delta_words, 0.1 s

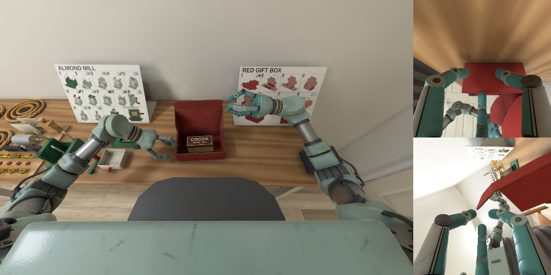R 95 360 406, -100 -5 4, -6 53 -85, 27, tips 0 -21 147, 19 11 147, -18 10 146. L -171 558 327, 68 73 4, -41 34 85, 56, tips 0 36 146, 31 -18 147, -32 -18 147. Base. Head 0 55. Camera 616, 0 82 57, 100 0 0

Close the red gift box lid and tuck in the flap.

R right 1 up 2 away 2 tipnear 3 cw 1 tipright 2 open 4t500495500i503502500m496502500 L down 6 near 1 tipleft 1 close 15t500500500i500500500m512508497 B500500500
